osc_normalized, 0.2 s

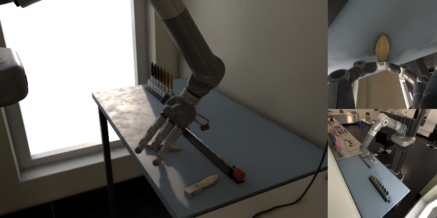R 503 -36 18, -48 27 -83, -66 -74 14, 24, tips 0 -25 158, 30 125 156, 0 22 161, -30 121 160. Camera 129 -786 500, 43 81 -40, 88 -48 -2

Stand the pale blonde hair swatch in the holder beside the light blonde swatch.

[-0.001, 0.000, -0.028, 0.000, 0.000, 0.000, 0.86, 0.000, 0.016, -0.005, 0.000, 0.000, 0.000, 0.000, -0.016, -0.005, 0.000, 0.000, 0.000]
